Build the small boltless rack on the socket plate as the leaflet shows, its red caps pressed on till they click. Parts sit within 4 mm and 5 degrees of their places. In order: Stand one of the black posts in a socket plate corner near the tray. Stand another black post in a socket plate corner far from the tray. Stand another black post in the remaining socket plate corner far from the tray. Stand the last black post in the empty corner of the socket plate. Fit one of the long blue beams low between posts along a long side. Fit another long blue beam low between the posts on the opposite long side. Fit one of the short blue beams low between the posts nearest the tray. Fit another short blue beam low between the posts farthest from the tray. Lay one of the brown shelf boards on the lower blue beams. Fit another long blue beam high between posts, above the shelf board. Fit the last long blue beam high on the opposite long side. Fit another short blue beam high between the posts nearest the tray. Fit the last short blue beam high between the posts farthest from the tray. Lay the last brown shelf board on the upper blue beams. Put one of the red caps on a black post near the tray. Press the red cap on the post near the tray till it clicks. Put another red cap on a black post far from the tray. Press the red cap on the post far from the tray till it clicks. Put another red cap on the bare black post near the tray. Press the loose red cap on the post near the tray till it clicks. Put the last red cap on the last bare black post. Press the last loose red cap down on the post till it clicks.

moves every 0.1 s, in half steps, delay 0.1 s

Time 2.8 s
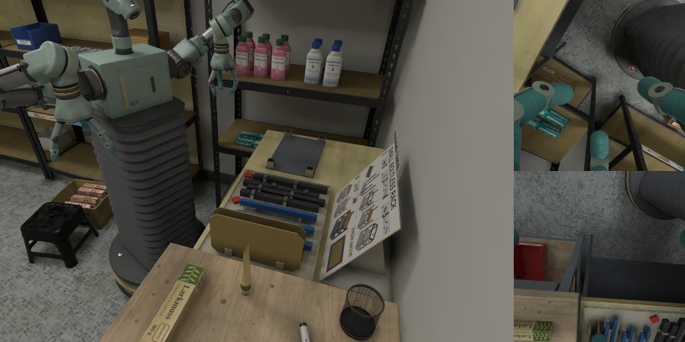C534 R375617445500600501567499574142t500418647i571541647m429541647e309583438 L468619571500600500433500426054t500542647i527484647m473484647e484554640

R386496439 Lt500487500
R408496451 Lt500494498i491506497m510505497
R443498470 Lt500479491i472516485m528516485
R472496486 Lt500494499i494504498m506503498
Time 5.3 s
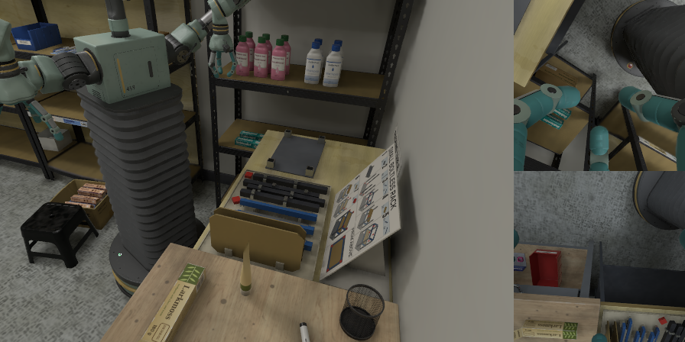C534 R356598435500600500567500574142t500418647i571541647m429541647e295571445 L468600571500600500433500426039t500528647i524486646m476486646e483536640

R499452503e502452499 L499452503e503452497
R497456503e500456500 L500458504e503454497
R497468503e498466501 L500472504e507462497
Le505480496
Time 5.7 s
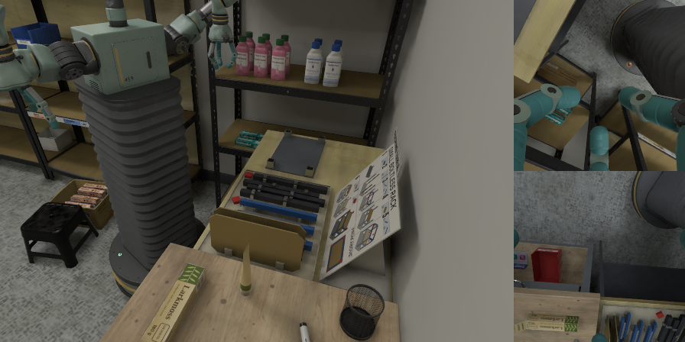C534 R356591435500600500567500574142t500418647i571541647m429541647e295565445 L468592572500600500433500426039t500528647i524486646m476486646e483529640

L499496503
hold
hold
hold
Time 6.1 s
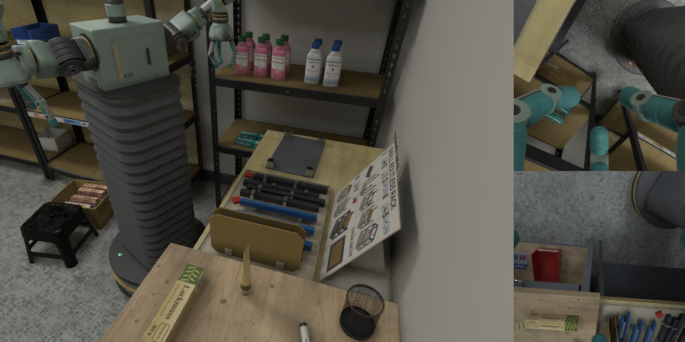C534 R356590435500600500567500574142t500418647i571541647m429541647e294563445 L468592572500600500433500426039t500528647i524486646m476486646e483527640

R499496503
B501499502
B507496508
B517491518
B527486529
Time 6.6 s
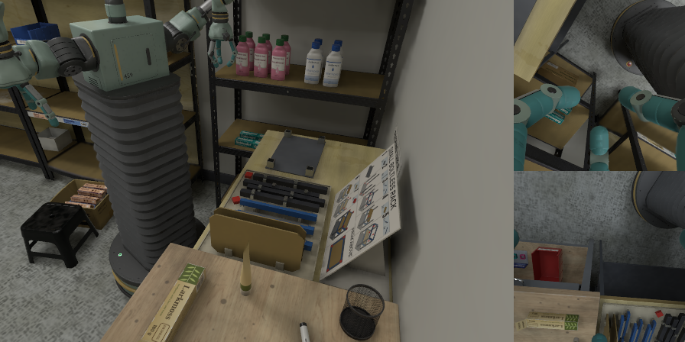C534 R358589434500600500566500575142t500418647i571541647m429541647e298563440 L468592572500600500434500425039t500528647i524486646m476486646e483527639

B537482539
B545478547
B551475554
B555474559
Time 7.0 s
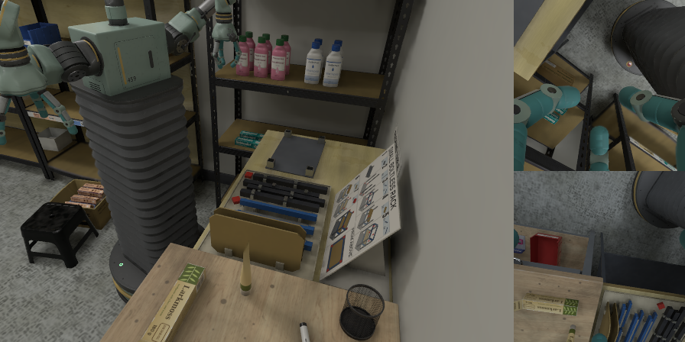C534 R381590417500600500557500582142t500418647i571541647m429541647e323563414 L474592566500600500443500418039t500528647i524486646m476486646e480527635

B558473562
B558473562
B556474560
B552476556
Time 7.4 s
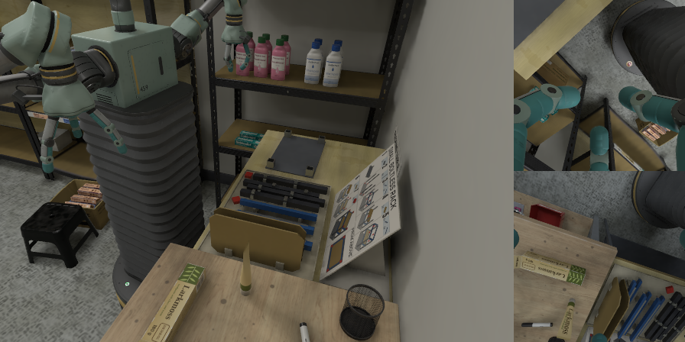C534 R418590396500600500542500591142t500418647i571541647m429541647e361563384 L484592560500600500458500409039t500528647i524486646m476486646e478527630

B547477551
B539480543
B531485533
B521490522
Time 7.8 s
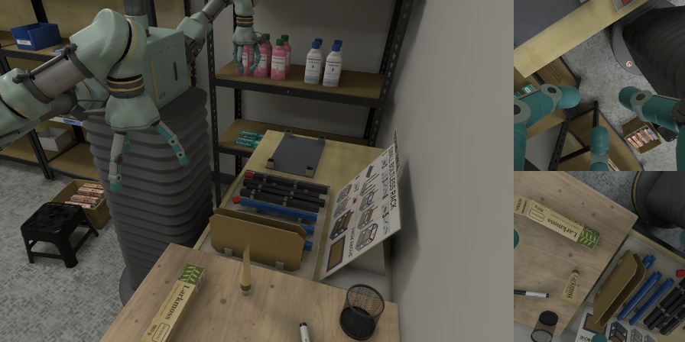C534 R450590385499600500529500596142t500418647i571541647m429541647e391563367 L492592556500600500471500404039t500528647i524486646m476486646e476527626

B511494511
hold
hold
hold
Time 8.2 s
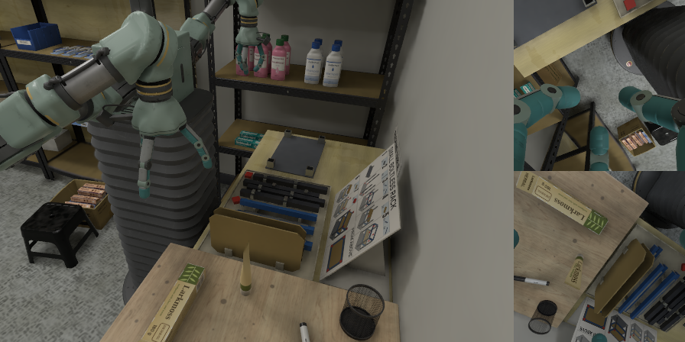C534 R456590384500600500526500597142t500418647i571541647m429541647e396563364 L494592556500600500474500403039t500528647i524486646m476486646e476527625

hold
hold
hold
hold
